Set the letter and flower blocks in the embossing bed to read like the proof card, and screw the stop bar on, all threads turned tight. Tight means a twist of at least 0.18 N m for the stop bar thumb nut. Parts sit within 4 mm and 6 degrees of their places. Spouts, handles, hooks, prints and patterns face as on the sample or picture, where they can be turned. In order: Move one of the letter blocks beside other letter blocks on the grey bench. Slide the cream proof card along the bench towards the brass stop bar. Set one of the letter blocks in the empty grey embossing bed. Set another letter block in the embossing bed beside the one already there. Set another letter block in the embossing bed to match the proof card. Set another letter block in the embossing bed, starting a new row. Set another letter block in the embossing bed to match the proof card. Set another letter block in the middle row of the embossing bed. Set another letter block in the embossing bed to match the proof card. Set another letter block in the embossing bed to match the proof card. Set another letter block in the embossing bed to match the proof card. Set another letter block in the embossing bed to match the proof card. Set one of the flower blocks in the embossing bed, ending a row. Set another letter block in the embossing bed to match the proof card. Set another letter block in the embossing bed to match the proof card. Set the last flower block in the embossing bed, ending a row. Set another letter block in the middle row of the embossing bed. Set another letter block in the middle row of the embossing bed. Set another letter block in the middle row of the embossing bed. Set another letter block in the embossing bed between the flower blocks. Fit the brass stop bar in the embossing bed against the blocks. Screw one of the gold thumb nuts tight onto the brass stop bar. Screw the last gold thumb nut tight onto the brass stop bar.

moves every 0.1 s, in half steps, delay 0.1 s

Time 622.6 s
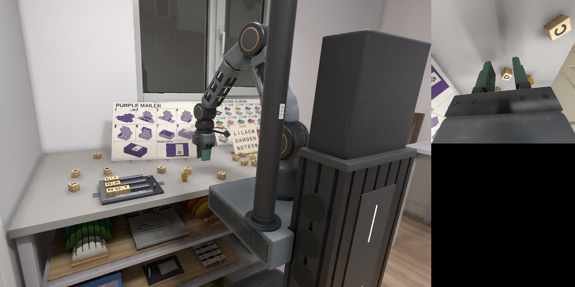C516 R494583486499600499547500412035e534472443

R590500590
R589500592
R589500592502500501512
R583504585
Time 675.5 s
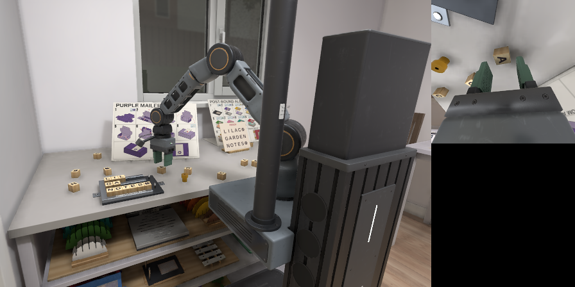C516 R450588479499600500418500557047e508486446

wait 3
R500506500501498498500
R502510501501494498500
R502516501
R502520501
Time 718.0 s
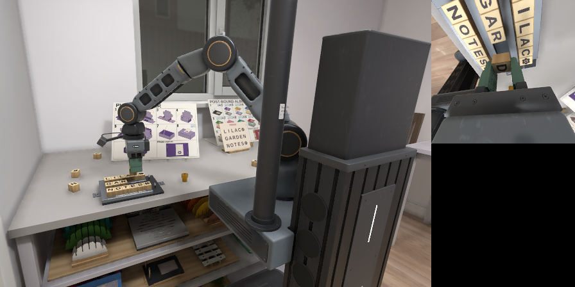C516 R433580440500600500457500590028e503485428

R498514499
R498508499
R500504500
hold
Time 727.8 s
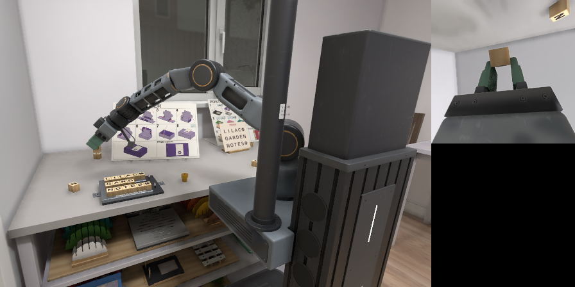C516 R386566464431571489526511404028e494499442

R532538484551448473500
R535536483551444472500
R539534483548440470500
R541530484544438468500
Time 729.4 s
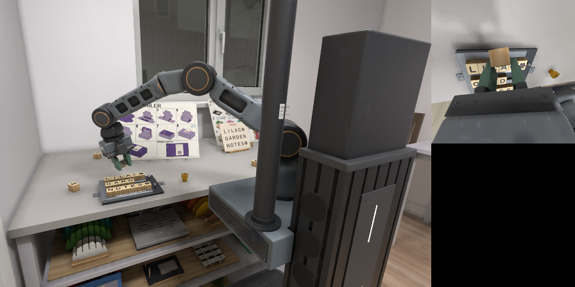C516 R420581451518596520565473571028e489502430

R543482485489434450500
R542478482485436448500
R540474482481440447500
R537474482477442447500
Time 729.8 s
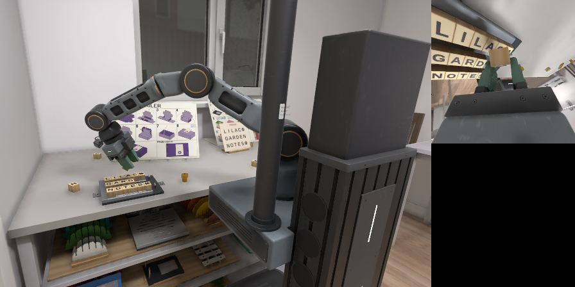C516 R429577448541587527513465593028e488503426

R534474481474446448500
R531480482474452452500
R522496486479464461500
R516512490483474470500
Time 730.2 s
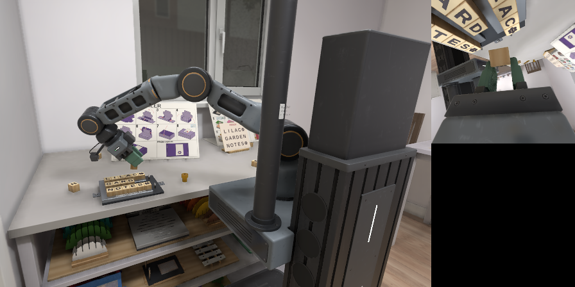C516 R437572444559574533466486593028e486506423

R510528494489486481500
R504534495495494491500
R503530499
R500522500
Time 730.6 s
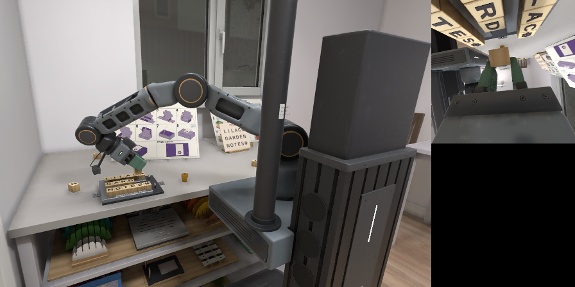C516 R439577442566567535453500589028e484510422

R500510500499500502500
hold
hold
hold
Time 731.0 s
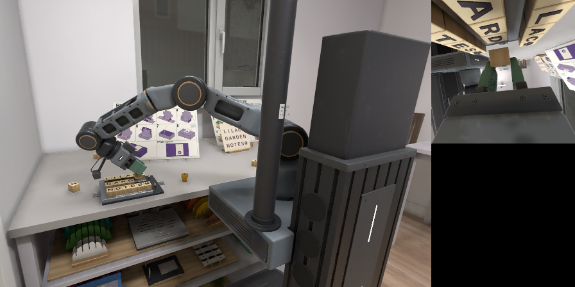C516 R439580442566567535453500588028e483511422

hold
R501508503
R503516504
R503524504
R503526504
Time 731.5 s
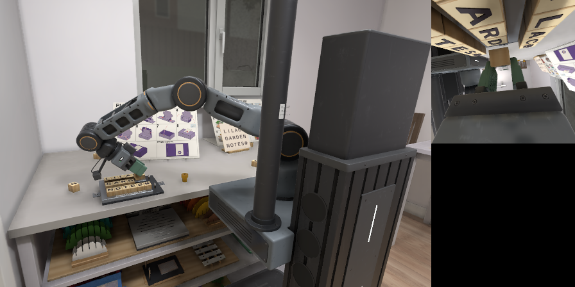C516 R439581443566567535453500588028e483512422

R501526503
R500522500
R500516500
R500512500
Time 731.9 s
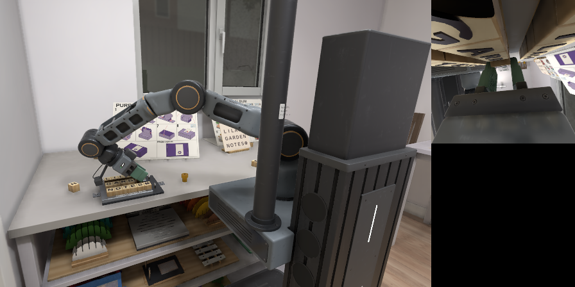C516 R439587443566567535453500588028e482515423

R496506498
R491504496
R491502496
R495502497498498499500
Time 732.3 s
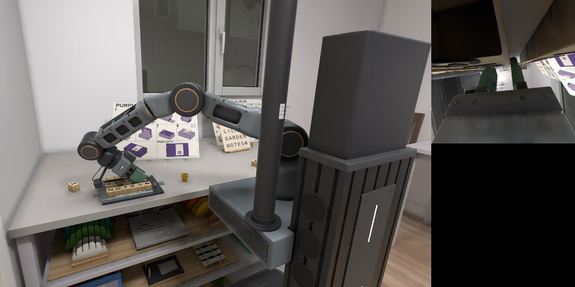C516 R439588443566567535453500588028e481516422

hold
R498502499
hold
hold
R500500500500500500500
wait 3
R500500500500500500510
R500500500500500500507
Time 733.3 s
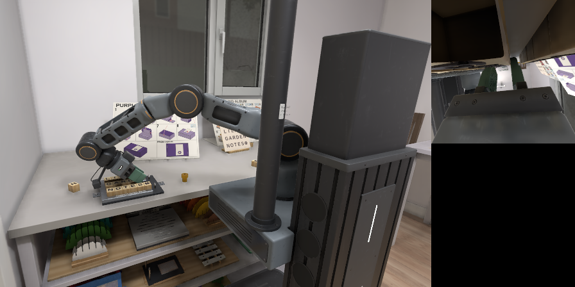C516 R438588442566566535453500588028e481517422

hold
hold
hold
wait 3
R498482499
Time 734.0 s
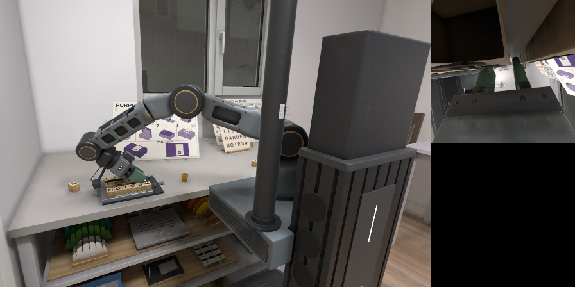C516 R438588442566566535453500588035e481517422

R498460499
R498434499
R500420500
R498424499502504505500
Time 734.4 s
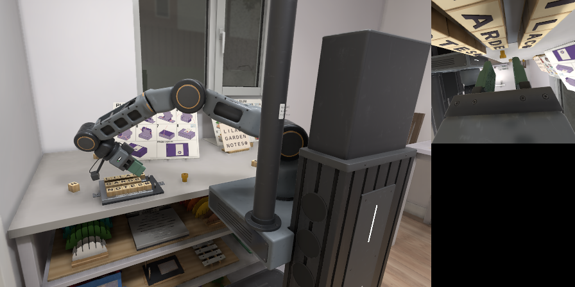C516 R438578442566567535453500588035e482514422

R494442499504510511500
R487476500507518517500
R479508499512528526500
R469526496517542535500
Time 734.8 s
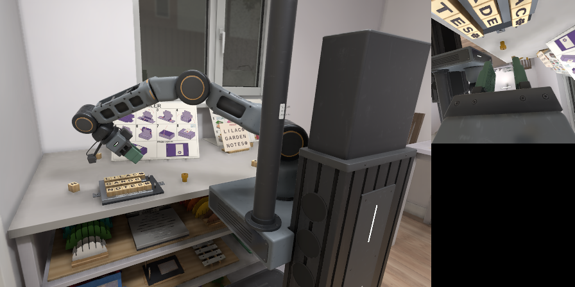C516 R436569442562571532461493592035e485508423

R461532494516552541500
R456532494515558543500
R453530491513560542500
R450526489511564541500
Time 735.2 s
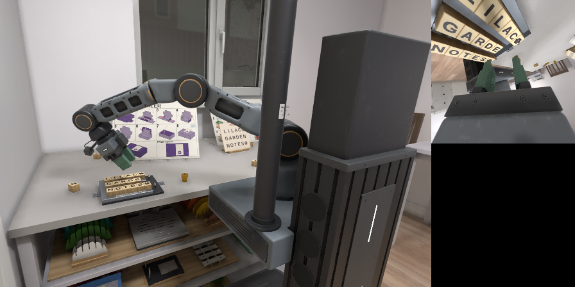C516 R427575441549585520503476597035e484510425

R450524489509568537500
R448520488503570535500
R446514487500572531500
R446510487497572530500
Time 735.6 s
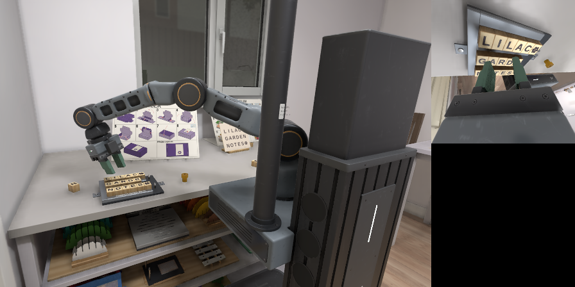C516 R416580438531595504554479581035e483512427

R445508489494572526500
R443502488491574522500
R444498486486574520500
R444494486482574518500
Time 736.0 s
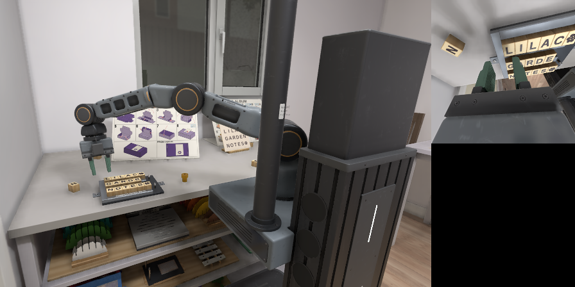C516 R405581436511599488590495542035e482516430

R443490488480572515500
R443488488475572510500
R446484487472570507512
R449484491471566506500
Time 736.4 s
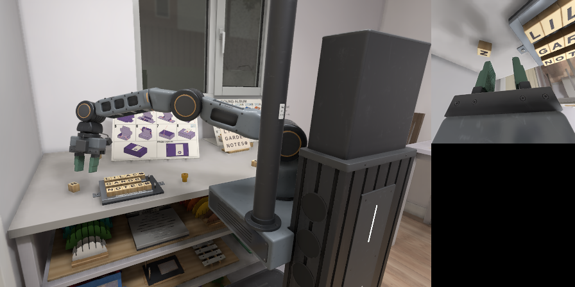C516 R393579433491596472599506490035e480521432

R453490491470560503500
R463504493473548500500
R473518496480532499500
R483528498488520501500
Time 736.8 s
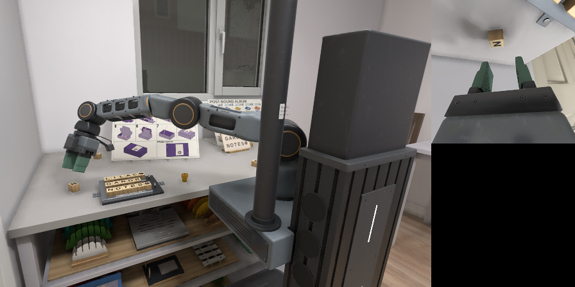C516 R385578431477589461589503454045e479527435

R493534501495510502500
R498528499
R500522500500500500500
hold
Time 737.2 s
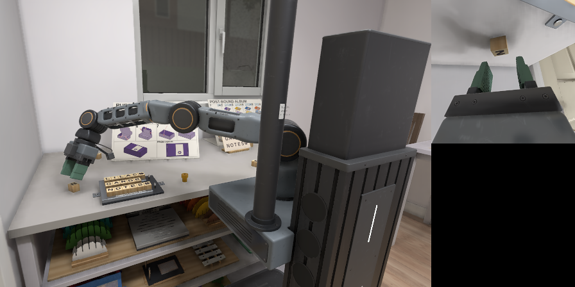C516 R383585431473587458584500446047e479531435

hold
R500500500
hold
hold
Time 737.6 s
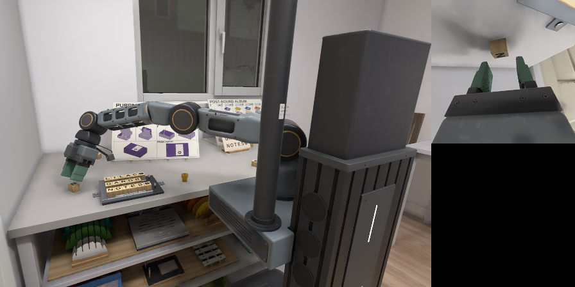C516 R383586431473587458584500446047e478532435

hold
R499504502500498500500
R497512501499496502500
R497518501497496501500
R497520501
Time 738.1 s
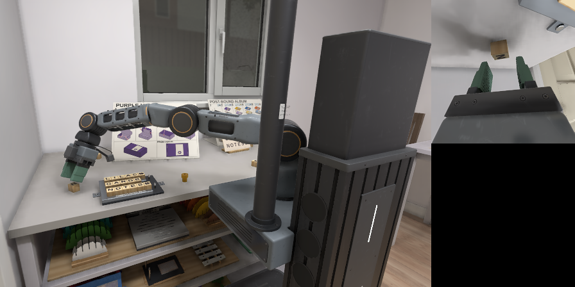C516 R382587431474587458585500447047e478534435

R499520502
R500516500500500500476
R500510500
R500506500
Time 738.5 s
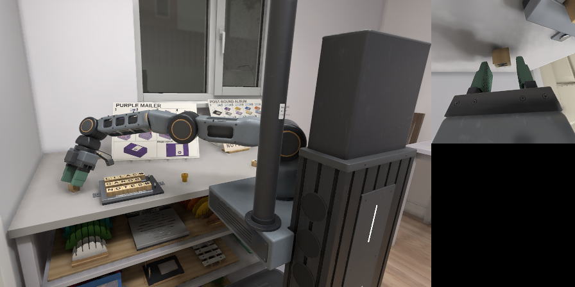C516 R382591431474586457585500448047e478540436

R500502500
hold
hold
hold
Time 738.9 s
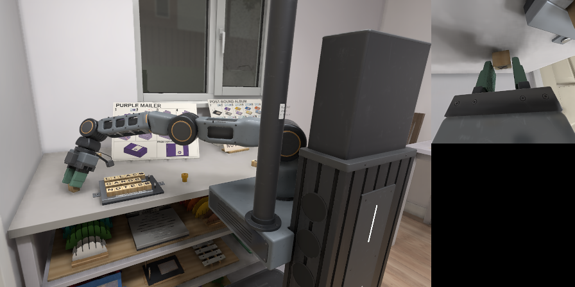C516 R382592431474586457585500448029e478541436

hold
hold
R500482500
R500462500
R502440501
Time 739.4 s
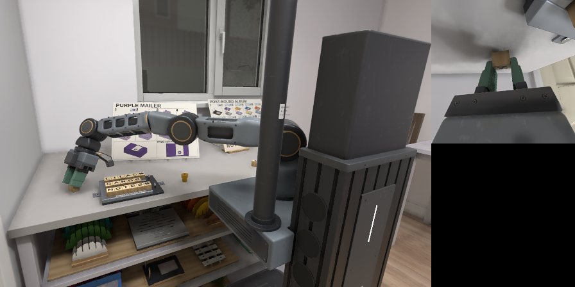C516 R382591431474586457585500448028e478540436

R508434502
R520446505501504498500
R532468507503510499500
R548488510503514499500
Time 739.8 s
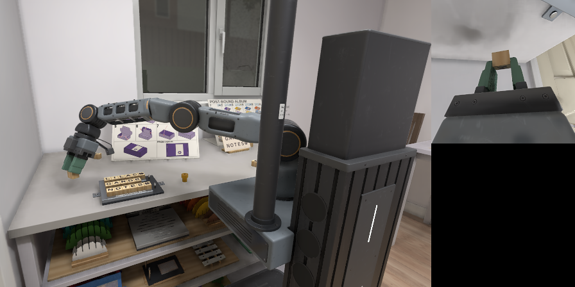C516 R383580431474586457585500448028e479528436

R565496512501518498500
R581500517501522498500
R600502519501526498500
R614502522501530498500
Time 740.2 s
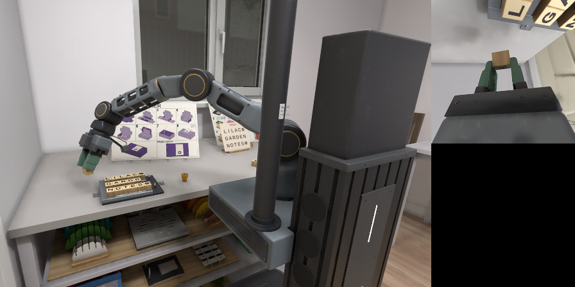C516 R394577434469587461579500438028e489503435

R622500523501532498500
R620500522501530498500
R611504523499528497500
R600506519498526499500
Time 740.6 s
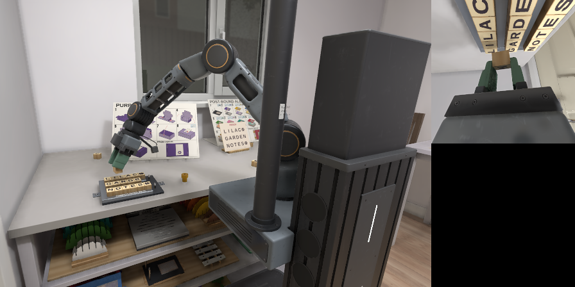C516 R420576439460587470561501421028e506484434

R577510515498520499500
R557516510498514499500
R532520507498508499500
R513518502
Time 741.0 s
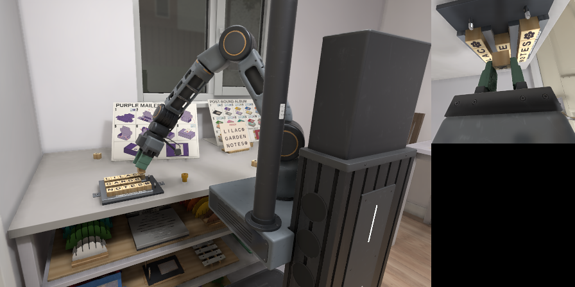C516 R437578442456586476549501413028e517476434

R503514499
R500510500
hold
hold
